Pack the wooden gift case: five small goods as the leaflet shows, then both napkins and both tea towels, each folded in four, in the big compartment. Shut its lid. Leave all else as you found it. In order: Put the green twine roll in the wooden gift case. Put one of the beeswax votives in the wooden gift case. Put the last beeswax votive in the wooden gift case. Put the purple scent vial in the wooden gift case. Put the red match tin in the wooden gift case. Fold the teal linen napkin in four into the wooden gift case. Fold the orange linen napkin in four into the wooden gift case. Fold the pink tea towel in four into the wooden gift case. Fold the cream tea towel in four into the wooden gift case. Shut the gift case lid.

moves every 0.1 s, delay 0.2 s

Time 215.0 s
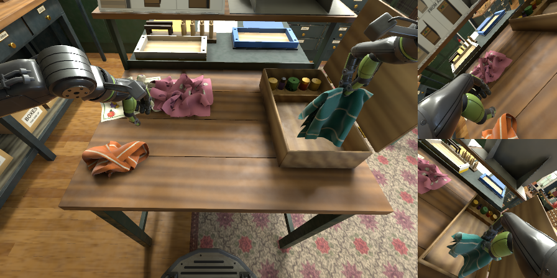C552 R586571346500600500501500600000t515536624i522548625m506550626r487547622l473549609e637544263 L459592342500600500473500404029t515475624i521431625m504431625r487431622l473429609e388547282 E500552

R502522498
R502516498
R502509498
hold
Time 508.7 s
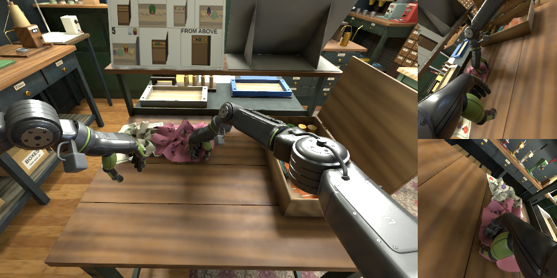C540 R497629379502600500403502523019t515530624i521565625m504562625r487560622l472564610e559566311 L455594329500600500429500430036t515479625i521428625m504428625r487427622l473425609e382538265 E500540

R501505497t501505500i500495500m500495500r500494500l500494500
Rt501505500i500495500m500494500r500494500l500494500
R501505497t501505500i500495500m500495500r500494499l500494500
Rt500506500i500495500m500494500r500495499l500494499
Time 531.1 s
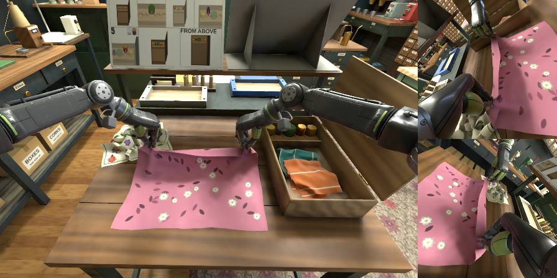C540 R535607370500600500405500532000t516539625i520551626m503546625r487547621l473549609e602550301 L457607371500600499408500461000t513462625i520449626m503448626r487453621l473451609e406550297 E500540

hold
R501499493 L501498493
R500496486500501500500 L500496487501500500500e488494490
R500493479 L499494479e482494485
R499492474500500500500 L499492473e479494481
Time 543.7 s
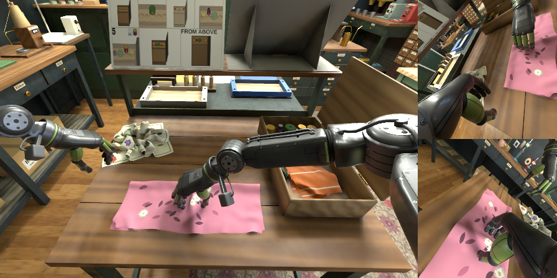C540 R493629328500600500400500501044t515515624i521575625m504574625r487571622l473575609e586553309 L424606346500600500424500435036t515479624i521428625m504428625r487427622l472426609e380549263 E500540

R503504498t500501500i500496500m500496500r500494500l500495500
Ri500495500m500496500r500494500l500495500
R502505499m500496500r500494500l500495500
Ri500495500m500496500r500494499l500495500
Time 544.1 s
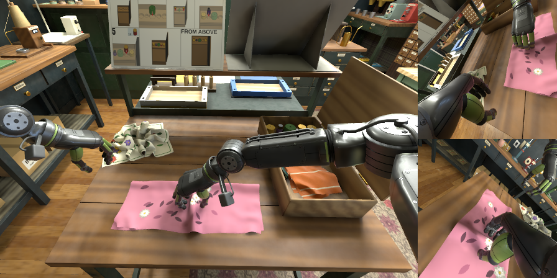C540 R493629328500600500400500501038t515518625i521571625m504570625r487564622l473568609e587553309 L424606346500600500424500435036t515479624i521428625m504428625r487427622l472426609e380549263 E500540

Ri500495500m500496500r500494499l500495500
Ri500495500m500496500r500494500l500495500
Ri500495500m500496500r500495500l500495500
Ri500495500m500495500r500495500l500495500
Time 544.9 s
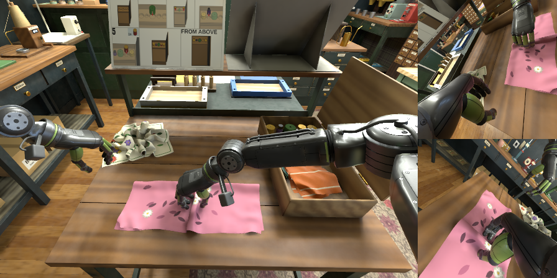C540 R493629328500600500400500501029t515517625i521562626m504559625r487549622l472555609e587553309 L424606346500600500424500435036t515479624i521428625m504428625r487427622l472426609e380549263 E500540

Ri500494500m500495500
Ri500493500m500495500
Ri500493499m500495500
Ri500493498m500495500
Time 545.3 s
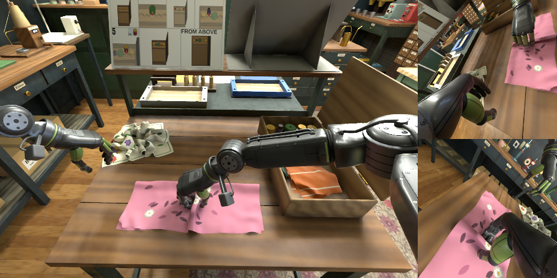C540 R493629328500600500400500501022t515517625i521555626m504553625r487547622l472549609e587553309 L424606346500600500424500435036t515479624i521428625m504428625r487427622l472426609e380549263 E500540

Rt501518497i499493497m500498498
Rt502530493i498489495m500496497
Rt503537489i498487494m500494496
Ri499486493
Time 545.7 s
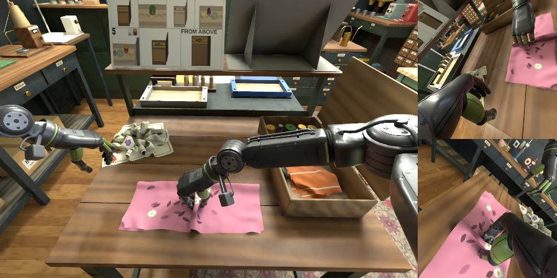C540 R493629328500600500400500501013t515519624i521547624m504547625r487547622l472549609e587553309 L424606346500600500424500435036t515479624i521428625m504428625r487427622l472426609e380549263 E500540

Rt504526491i499485493m501494498
Rt505526490i498484492m501492497
Rt505527490
hold
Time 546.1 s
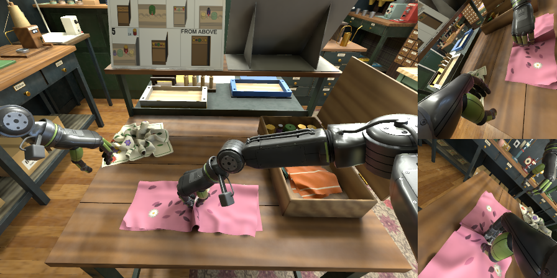C540 R493629328500600500400500501000t513532623i520547624m504547624r487547622l472549609e586553309 L424606346500600500424500435036t515479624i521428625m504428625r487427622l472426609e380549263 E500540

Rt505528489
hold
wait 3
R502498498
R502492498
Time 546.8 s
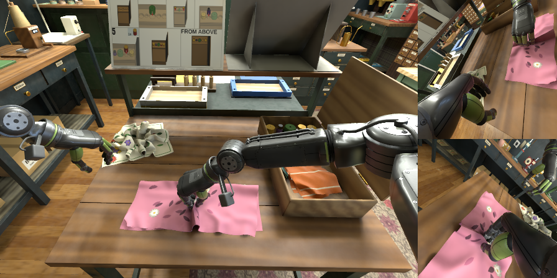C540 R493629328501600501400501501000t513533623i521547625m502546625r487547622l472549609e586553309 L424606346500600500424500435036t515479624i521428625m504428625r487427622l472426609e380549263 E500540

R501483499
R501475499
R501472499
R501472499e492482501
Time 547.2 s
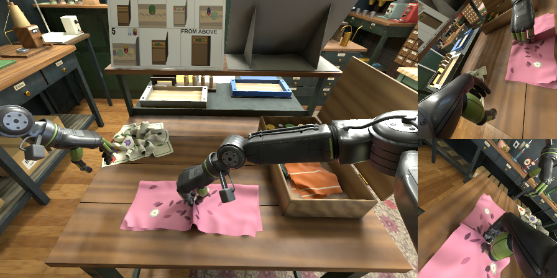C540 R493624328501600500400501501000t513533623i521547625m502547625r487547622l472549609e587551308 L424606346500600500424500435036t515479624i521428625m504428625r487427622l472426609e380549263 E500540

R501473499e494482500
R501473499e493484500
R502473499e493485500
R502474499499500500500e492484500
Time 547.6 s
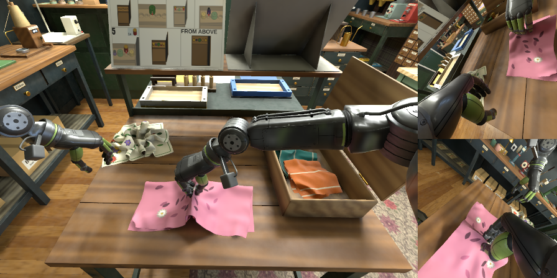C540 R493612328501600500400501501000t513533623i521547625m502547625r487547622l472549609e589544307 L424606346500600500424500435036t515479624i521428625m504428625r487427622l472426609e380549263 E500540

R501478499e491487501
R501485499
R501492499
hold
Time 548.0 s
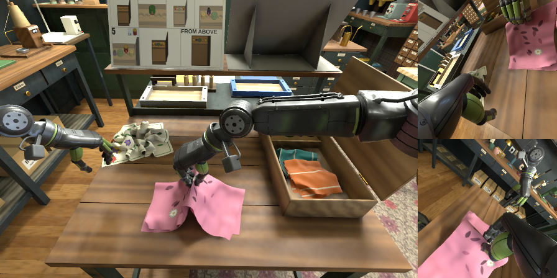C540 R493602328501600500400501501000t513533623i521547625m502547625r487547622l472549609e590539306 L424606346500600500424500435036t515479624i521428625m504428625r487427622l472426609e380549263 E500540

hold
hold
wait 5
R501493499
R502485499500501501500
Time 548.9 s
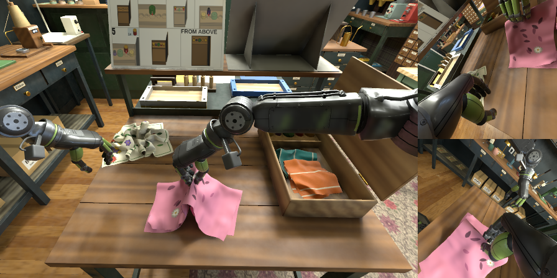C540 R493600328501600499400501501000t513533623i521547625m502547625r487547622l472549609e590538306 L424606346500600500424500435036t515479624i521428625m504428625r487427622l472426609e380549263 E500540

R503475500
R504469499501501500500
R503466499501501500500e491479497
R504465499500501500500e491479497
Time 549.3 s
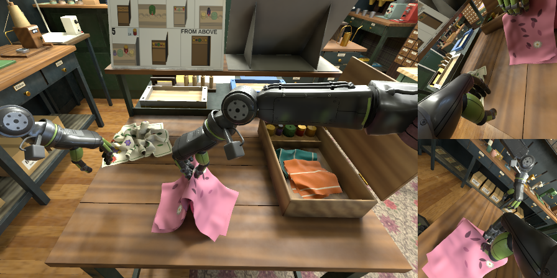C540 R494592328500600500400500503000t513533623i521547625m502547625r487547622l472549609e591536305 L424606346500600500424500435036t515479624i521428625m504428625r487427622l472426609e379549263 E500540

R507466500500501500500e492482497
R510466501500502501500e495484496
R514469501500506501500e499483493
R518470502500510500500e502481491
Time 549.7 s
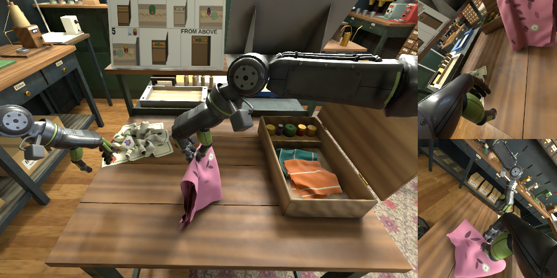C540 R496577329500600500400500504000t513533623i521547625m502547625r487547622l472549609e593528302 L424606346500600500424500435036t515479624i521428625m504428625r487427622l472426609e380549263 E500540

R522473502500513500500e504480489
R525476503500514500500e506481487
R527478504500514500500e507483486
R528478504500514500500e506484487
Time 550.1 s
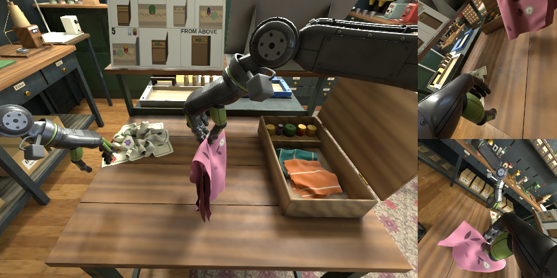C540 R503565330499600501402499520000t513533623i521547625m502547625r487547622l472549609e599522296 L424606346500600500424500435036t515479624i521428625m504428625r487427622l472426609e380549263 E500540

R529480503499514500500e506484486
R530481503499514500500
R531484503500514500500
R533487503500514500500
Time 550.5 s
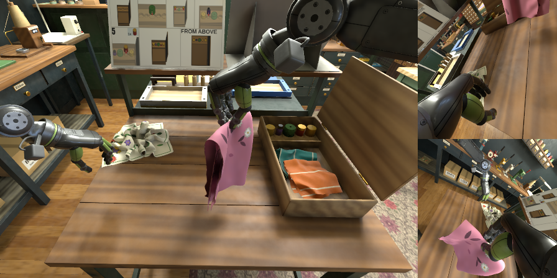C540 R515555332499600500408499540000t513533623i521547625m502547625r487547622l472549609e606517288 L424606346500600500424500435036t515479624i521428625m504428625r487427622l472426609e379549263 E500540

R534490502500515500500
R535493502500515500500
R536495502500515500500e507492485
R536497501500515499500
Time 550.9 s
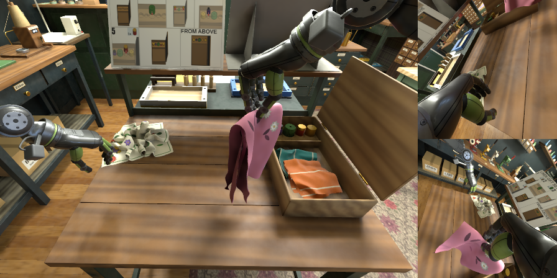C540 R528550334499600500419499559000t513533623i521547625m502547625r487547622l472549609e614516280 L424606346500600500424500435036t515479624i521428625m504428625r487427622l472426609e379549263 E500540

R536497501500515499500
R536498501500515500500
R536498501500514500500
R536499501500514500500e505498489
